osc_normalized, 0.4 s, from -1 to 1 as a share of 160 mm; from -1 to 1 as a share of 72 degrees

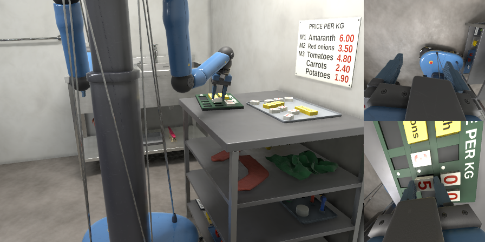R 363 -395 875, 16 16 -98, 12 -98 -14, 41. L 450 293 883, 0 0 -100, 0 -100 0, 94. Base. Camera -1142 -297 1216, 95 6 -30, 5 -100 -3

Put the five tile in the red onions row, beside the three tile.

[0.002, 0.003, -0.088, 0.000, 0.000, 0.000, 0.31, 0.000, 0.000, 0.000, 0.000, 0.000, 0.000, -1.00, 0.000, 0.000, 0.000]
